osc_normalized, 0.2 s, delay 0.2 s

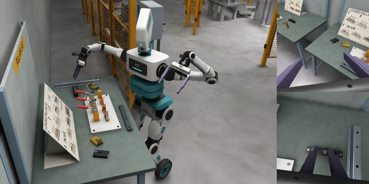R 437 -469 162, 40 -19 -90, -45 -89 0, 33. L 263 417 350, 80 5 -60, 20 -96 19, 128. Base. Camera 1419 1337 1130, -60 -63 -49, -72 69 1

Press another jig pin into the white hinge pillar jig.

[0.001, -0.016, -0.223, 0.000, 0.000, 0.000, 0.49, 0.000, 0.000, 0.000, 0.000, 0.000, 0.000, -1.00, 0.000, 0.000, 0.000]
